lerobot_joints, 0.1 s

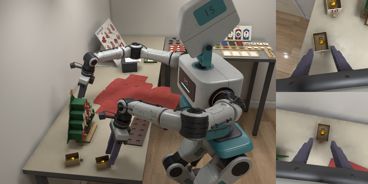R joints 96 38 -88 68 77 -84 50, 655 -308 864, 32 -11 -94, -33 -94 0, 56. L joints 114 37 -113 101 88 -70 67, 548 178 841, 34 2 -94, 6 -100 0, 56. Torso joints 220. Base. Camera 587 1027 1649, -17 -85 -50, -98 21 -3
{"right_j1.pos": 96.1, "right_j2.pos": 37.6, "right_j3.pos": -88.5, "right_j4.pos": 68.4, "right_j5.pos": 77.2, "right_j6.pos": -83.9, "right_j7.pos": 50.2, "right_grip.pos": 44, "left_j1.pos": 113.5, "left_j2.pos": 37.2, "left_j3.pos": -113.4, "left_j4.pos": 101.1, "left_j5.pos": 88.4, "left_j6.pos": -69.6, "left_j7.pos": 66.9, "left_grip.pos": 44, "t1.pos": 219.6, "forward.pos": 0.0, "left.pos": 0.0, "turn_left.pos": 0.0}

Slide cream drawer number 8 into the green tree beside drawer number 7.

{"right_j1.pos": 96.1, "right_j2.pos": 37.7, "right_j3.pos": -88.5, "right_j4.pos": 68.5, "right_j5.pos": 77.2, "right_j6.pos": -83.9, "right_j7.pos": 50.2, "right_grip.pos": 44, "left_j1.pos": 111.4, "left_j2.pos": 36.9, "left_j3.pos": -114.0, "left_j4.pos": 100.1, "left_j5.pos": 86.6, "left_j6.pos": -67.9, "left_j7.pos": 66.7, "left_grip.pos": 41, "t1.pos": 219.6, "forward.pos": -0.1, "left.pos": 0.0, "turn_left.pos": 0.0}
